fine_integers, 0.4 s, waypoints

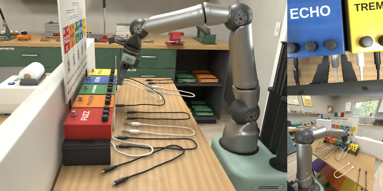R 555 -70 92, 34 0 -94, 0 -100 0, 21. Camera 536 941 409, -7 -93 -35, -100 7 3
55542,-6952,9173,-30910,-35,-5414,2124

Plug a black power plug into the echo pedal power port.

51277,-5331,11244,-30962,-18,-5059,2735
